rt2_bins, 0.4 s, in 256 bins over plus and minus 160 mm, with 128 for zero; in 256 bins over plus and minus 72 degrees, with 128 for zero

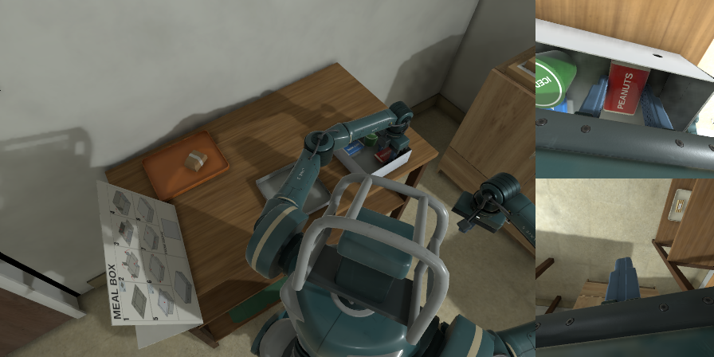R 432 -138 138, 1 0 -100, 0 100 0, 0. L 625 180 24, -1 0 -100, -34 -94 0, 44. Base. Camera -196 -29 1075, 39 39 -83, 62 -78 -8

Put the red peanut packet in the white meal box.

0 128 128 128 128 128 128 255 128 128 123 128 128 128 119 128 128 128
